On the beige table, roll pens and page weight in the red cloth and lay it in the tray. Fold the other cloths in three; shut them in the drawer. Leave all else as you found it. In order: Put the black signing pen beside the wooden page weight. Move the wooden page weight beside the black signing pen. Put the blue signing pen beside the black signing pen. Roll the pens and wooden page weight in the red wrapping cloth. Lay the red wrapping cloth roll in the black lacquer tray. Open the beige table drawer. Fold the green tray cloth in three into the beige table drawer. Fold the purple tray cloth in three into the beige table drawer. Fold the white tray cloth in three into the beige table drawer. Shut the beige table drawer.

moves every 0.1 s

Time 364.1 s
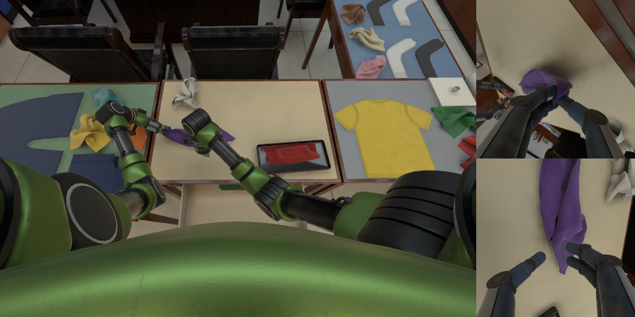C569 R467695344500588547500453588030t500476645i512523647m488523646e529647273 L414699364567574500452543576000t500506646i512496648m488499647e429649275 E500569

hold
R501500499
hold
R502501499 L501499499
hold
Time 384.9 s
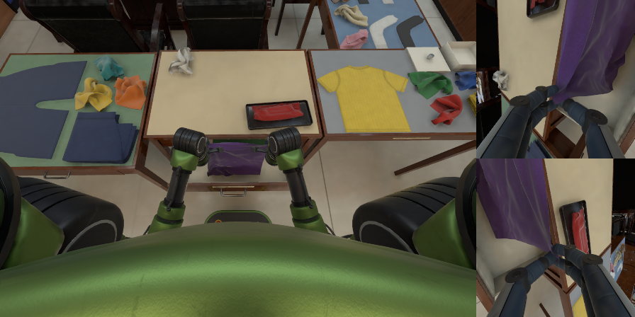C569 R533683336500576565509436576000t500495646i512504647m488503647e559654234 L466683336500576565509564424000t500506646i512496648m488499647e440654233 E500569

R500511514498500500500 L500510514498500500500
R500511514498500500500 L500511514498500500500
R500513515498500500500 L500513515498500500500
R500514515497500500500 L500514515497500500500
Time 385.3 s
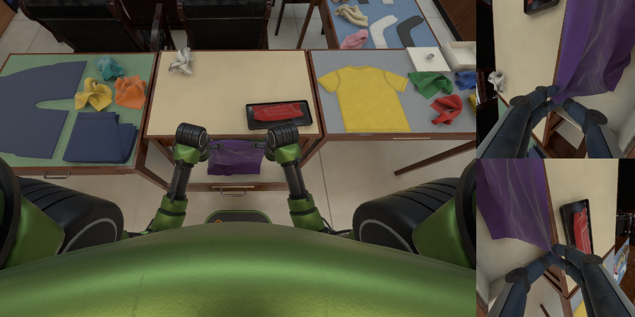C569 R533687341500578563509437578000t500495646i512504647m488503647e558654239 L466687341500578563509562422000t500506646i512496648m488499647e442654238 E500569

R500515515497500500500 L500515515
R500515514497500500500 L499515514497500500500
R500515514497500500500 L499515514497500500500
R500516514497500500500 L500516514497500500500
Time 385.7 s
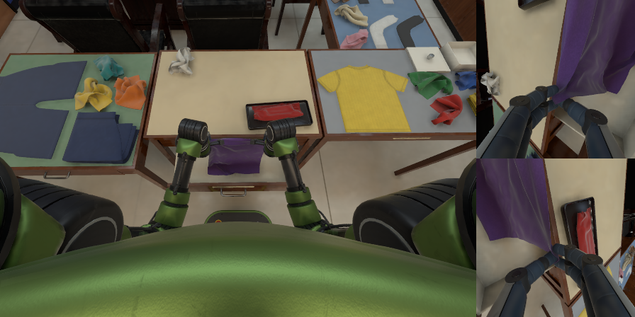C569 R533693346500580560509440580000t500495646i512504647m488503647e556655244 L466693346500580560509560420000t500506646i512496648m488499647e444655243 E500569

R500516515497500500500 L500516515497500500500
R501516515497500500500 L500516515497500500500
R500516515497500500500 L500516515497500500500
R500516515497500500500 L500516515497500500500
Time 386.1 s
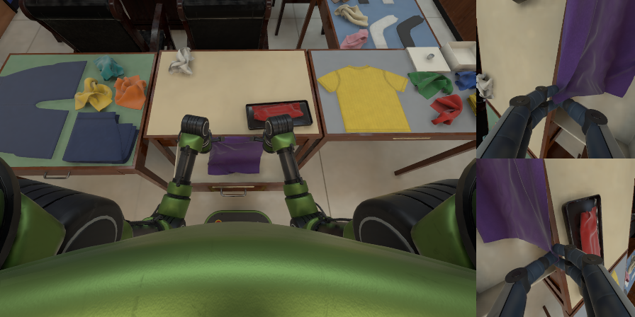C569 R533698351500582557509443582000t500495646i512504647m488503647e554655250 L466698351500582557509557418000t500506645i512496648m488499647e445655249 E500569

R500516515497500500500 L500516515497500500500
R500515514 L499515514
R500510510498500500500 L500510510498500500500
hold
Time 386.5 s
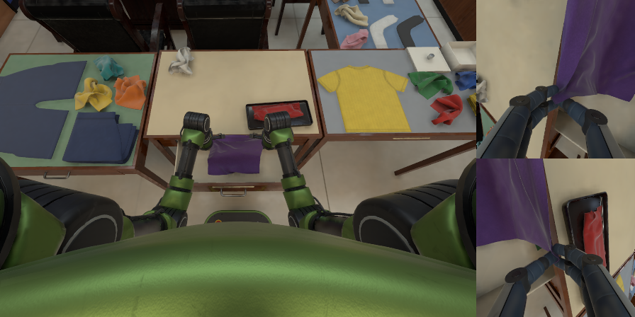C569 R533703355500584554509446584000t500495646i512504647m488503647e553654255 L466703355500584555509554417000t500506645i512496648m488499647e446654255 E500569

L500501501
hold
hold
hold
hold
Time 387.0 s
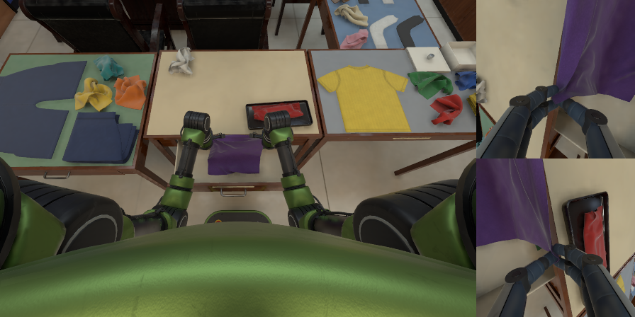C569 R533703356500584554509446584000t500495646i512504647m488503647e553654256 L466703355500584554509554416000t500506645i512496648m488499647e447654256 E500569

R501500492499500500500 L500499492499500500500
R501501485498500500500 L500500485497500500500
R501502479496500500500 L500501479496500500500
R500503477496500500500 L500502477496500500500
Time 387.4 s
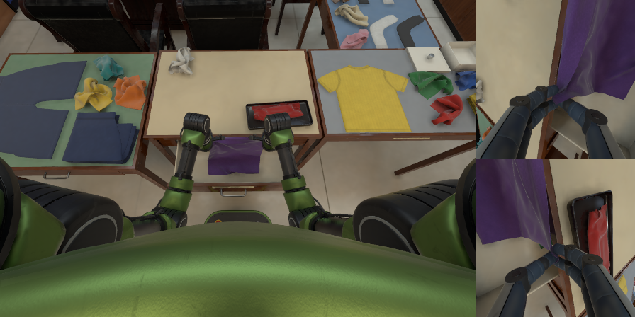C569 R533704352500585552509448585000t500495646i512504647m488503647e554654254 L466703352500585552509552415000t500506645i512496648m488499647e446654253 E500569

R500505477495500500500 L500505477496500500500
R500508477495500500500 L500508477496500500500
R500511478495500500500 L500511477495500500500
R500513477496500500500 L500514477495500500500
